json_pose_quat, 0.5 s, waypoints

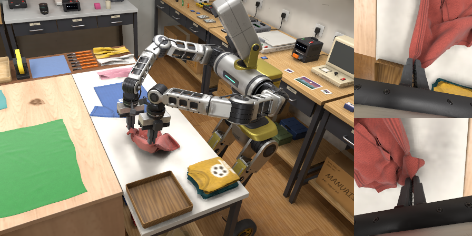R 555 -100 914, 5 0 -100, 100 -1 5, 5. L 544 116 993, 12 0 -99, -99 1 -12, 4. Base. Camera 905 961 1767, -39 -71 -58, -89 45 5
{"right": {"position": [0.555, -0.100, 0.914], "rotation": [0.018, 0.712, 0.702, 0.016], "gripper": 0.005}, "left": {"position": [0.544, 0.116, 0.993], "rotation": [0.042, -0.701, 0.711, -0.042], "gripper": 0.004}, "base": [0.000, 0.000, 0.000]}

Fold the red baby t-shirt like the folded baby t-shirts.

{"right": {"position": [0.535, -0.093, 0.994], "rotation": [0.051, 0.710, 0.701, 0.052], "gripper": 0.006}, "left": {"position": [0.524, 0.133, 1.023], "rotation": [0.061, -0.700, 0.709, -0.061], "gripper": 0.006}}
